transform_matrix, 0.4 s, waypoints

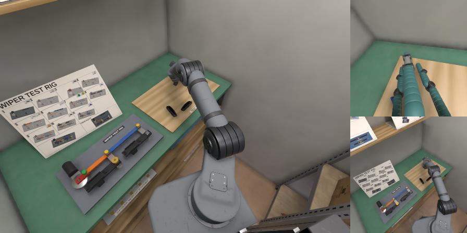R 882 -247 63, 74 -49 -47, -28 -85 44, 46. Camera 10 143 731, 57 -21 -79, -35 -94 0
matrix: 0.616 -0.281 0.736 0.882 0.191 -0.853 -0.486 -0.247 0.764 0.440 -0.472 0.063; gripper: 0.046

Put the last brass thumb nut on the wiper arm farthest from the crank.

matrix: 0.616 -0.281 0.736 0.923 0.191 -0.853 -0.486 -0.273 0.764 0.440 -0.472 0.036
